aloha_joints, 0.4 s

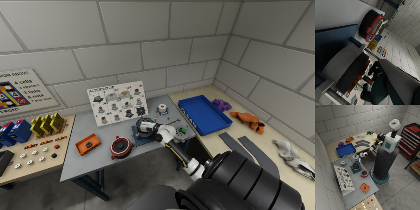R joints -7 20 108 50 -26 -121, 528 -289 139, 94 -31 -16, 30 95 -12, 14, tips 18 27 106, 17 67 107, 6 43 71, -10 41 61, -22 40 55. Torso joints 443. Base. Head -37 41. Camera 58 -55 733, 60 -45 -66, -60 -80 0
[-0.114, 0.342, 1.888, 0.876, -0.445, -2.107, 0.14, 0.018, 0.027, 0.106, 0.017, 0.067, 0.107, 0.006, 0.043, 0.071, -0.010, 0.041, 0.061, -0.022, 0.040, 0.055, 0.443, 0.000, 0.000, 0.000, -0.647, 0.722]

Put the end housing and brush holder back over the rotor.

[-0.109, 0.373, 1.988, 0.746, -0.511, -1.927, 0.14, 0.017, 0.027, 0.106, 0.017, 0.066, 0.107, 0.006, 0.043, 0.074, -0.010, 0.041, 0.065, -0.021, 0.040, 0.059, 0.443, 0.000, 0.000, 0.000, -0.647, 0.721]
